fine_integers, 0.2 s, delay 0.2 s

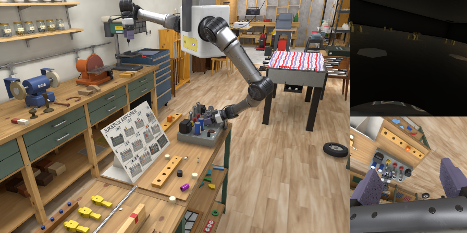R 415 -171 628, 0 0 -100, 0 -100 0, 94. L 21 104 103, 80 -47 -38, 50 86 0, 37. Base. Camera 735 1448 808, -32 -86 -41, -93 36 -2
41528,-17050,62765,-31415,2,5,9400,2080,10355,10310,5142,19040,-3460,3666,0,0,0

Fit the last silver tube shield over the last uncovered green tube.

41541,-17028,62710,-31411,2,11,9400,2010,10425,10509,5143,19039,-3457,4819,-9,-13,1
